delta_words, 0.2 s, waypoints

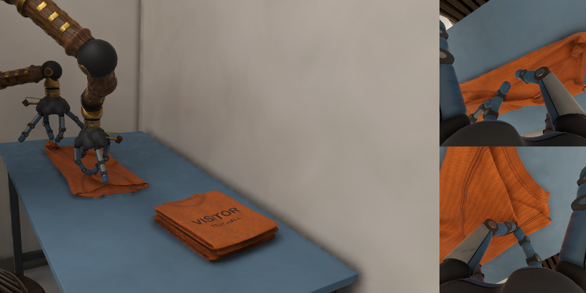R -449 623 1572, 0 100 0, -84 0 -54, 0, tips 0 -4 175, 146 0 157, 0 15 176, -146 0 157. L -666 556 1764, 0 100 0, -79 0 61, 22, tips 0 21 179, 146 0 157, 0 -20 179, -146 0 157. Base. Camera 1489, 2 30 96, 100 -7 0

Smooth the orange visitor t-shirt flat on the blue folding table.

R left 1 down 2 near 1 tipaway 0t500511493i500500500m500487493r500500500 L right 0 open 1i500500500m500499500r500500500 B500500500
